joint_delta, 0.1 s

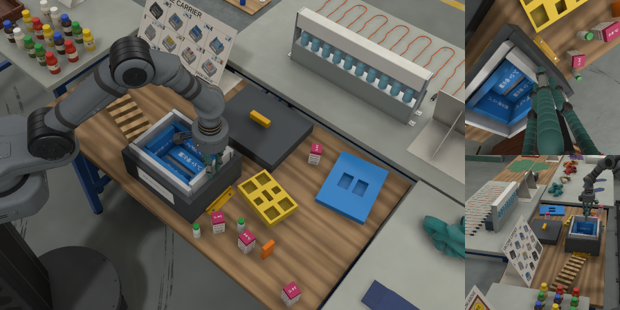R joints 3 2 43 100 -11 43 -46, 604 -46 154, 0 0 -100, 50 -87 0, 24. Torso joints 814. Base. Camera 376 -831 1345, 21 55 -81, 94 -33 2

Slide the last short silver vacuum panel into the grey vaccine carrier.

R499501512503506480505494 B500500500
